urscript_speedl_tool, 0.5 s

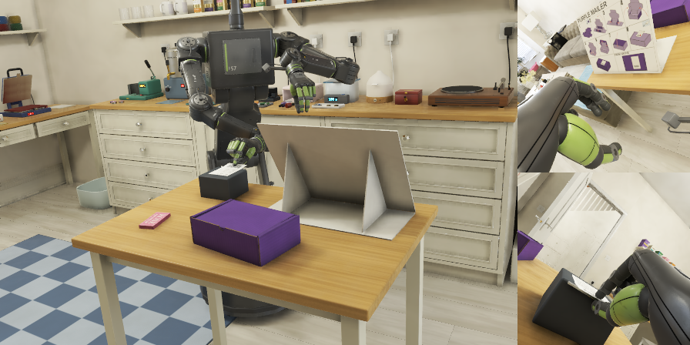R -112 453 1606, -44 57 -69, -32 -82 -48, 0, tips 15 38 125, 16 54 126, 6 43 74, -10 40 66, -22 39 59. L 128 310 1759, 5 98 -22, -24 22 94, 47, tips 15 -16 124, 23 -78 125, 6 -78 126, -9 -40 66, -21 -39 60. Base. Camera 1335, -2 29 96, 100 8 0

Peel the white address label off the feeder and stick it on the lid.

speedl(in_tool([-0.001, 0.000, -0.001, 0.00, 0.00, 0.00]), a=5) # right
rq_move(255) # right
set_thumb([0.001, 0.005, -0.002]) # right
set_index([0.001, -0.004, -0.002]) # right
set_middle([0.000, 0.000, -0.009]) # right
set_ring([0.000, 0.000, -0.010]) # right
set_little([0.001, 0.002, -0.009]) # right
speedl(in_tool([0.000, 0.000, 0.000, 0.00, 0.00, 0.00]), a=5) # left
rq_move(130) # left
set_thumb([0.000, 0.000, 0.000]) # left
set_index([0.000, 0.000, 0.000]) # left
set_middle([0.000, 0.000, 0.000]) # left
set_ring([0.000, 0.000, 0.000]) # left
set_little([0.000, 0.000, 0.000]) # left
set_base([0.000, 0.000, 0.000])
